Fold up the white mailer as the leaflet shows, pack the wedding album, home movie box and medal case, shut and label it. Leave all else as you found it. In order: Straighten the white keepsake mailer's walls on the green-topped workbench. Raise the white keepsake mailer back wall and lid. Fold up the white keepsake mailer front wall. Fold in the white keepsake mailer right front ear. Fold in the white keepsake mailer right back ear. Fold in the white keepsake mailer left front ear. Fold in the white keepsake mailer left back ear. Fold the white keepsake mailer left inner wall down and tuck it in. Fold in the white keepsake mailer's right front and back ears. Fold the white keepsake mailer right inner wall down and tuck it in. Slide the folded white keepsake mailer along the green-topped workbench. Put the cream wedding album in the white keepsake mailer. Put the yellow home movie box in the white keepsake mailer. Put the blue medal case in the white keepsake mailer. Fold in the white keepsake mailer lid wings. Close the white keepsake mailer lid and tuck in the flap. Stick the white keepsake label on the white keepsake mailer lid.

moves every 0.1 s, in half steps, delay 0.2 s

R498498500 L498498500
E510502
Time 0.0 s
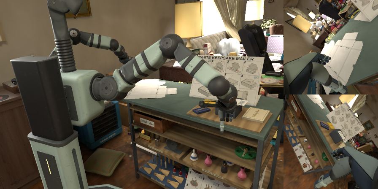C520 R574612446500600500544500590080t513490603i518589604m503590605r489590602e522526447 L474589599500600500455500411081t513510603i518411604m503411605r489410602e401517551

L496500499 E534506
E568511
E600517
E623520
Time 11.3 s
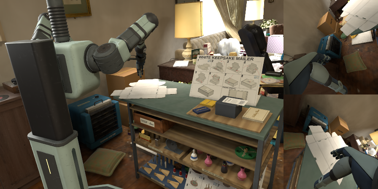C520 R487590593502599488488512599080t513490603i518589604m503590605r489590602e506506514 L392603588502599488512488401081t513510603i518411604m503411605r489410602e362493570

B506502497
B514504492
B522506487
B531509482
B538511478
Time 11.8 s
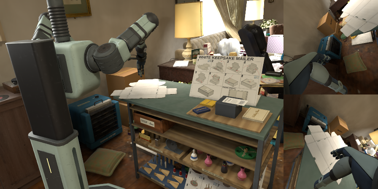C520 R488589593502599488489512599080t513490603i518589604m503590605r489590602e507506516 L393602590502599488511488401081t513510603i518411604m503411605r489410602e364493574

B544512475
B548513472
B551513470
B553514469
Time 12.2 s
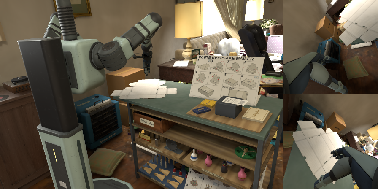C520 R500590605501599488495512599080t513490603i518589604m503590605r489590602e512507525 L405603608501599488505488401081t513510603i518411604m503411605r489410602e374494592

B553514469
B551513470
B548512472
B543512475
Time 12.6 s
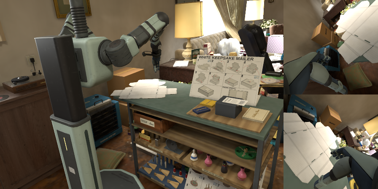C520 R517590619500599488504512599080t513490603i518589604m503590605r489590602e522506537 L423603630500599488495488401081t513510603i518411604m503411605r489410602e390493617

B538511478
B530508483
B522506488
B513504492
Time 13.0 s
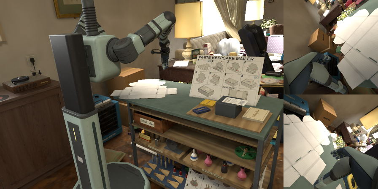C520 R532590629499599488512512599080t513490603i518589604m503590605r489590602e531506547 L439603647499599488488488402081t513510603i518411604m503411605r489410602e406493637

hold
hold
hold
hold
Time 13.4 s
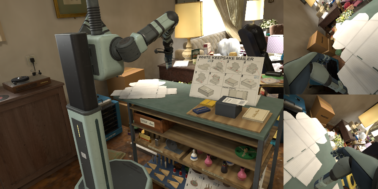C520 R538590632498599488515512598080t513490603i518589604m503590605r489590602e535506550 L445603653498599488485488402081t513510603i518411604m503411605r489410602e411493643

hold
R502540511 L501536507
R500578521 L498572513
R500598527 L499588517
